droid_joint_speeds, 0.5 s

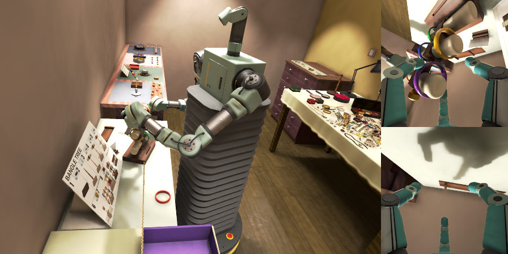R joints -17 20 11 115 11 -70 -14, 394 -471 87, 62 -45 -64, 71 67 21, 104, tips 0 -60 147, 52 30 147, -52 30 147. L joints 49 5 -54 85 103 -89 -52, 452 -162 239, -18 -72 -67, 66 42 -62, 88, tips 0 54 147, 43 -28 146, -43 -28 146. Torso joints 479. Base. Camera 768 931 890, -45 -74 -49, -88 46 11

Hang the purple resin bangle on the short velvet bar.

[0.00, 0.00, 0.00, 0.00, 0.00, 0.00, 0.00, 0.27, 0.000, 0.000, 0.000, 0.000, 0.000, 0.000, 0.000, 0.000, 0.000, 0.00, 0.00, 0.00, 0.00, 0.00, 0.00, -0.01, 0.36, 0.000, 0.003, 0.000, 0.017, -0.003, 0.002, -0.018, -0.004, 0.002, 0.000, 0.000, 0.000, 0.000]
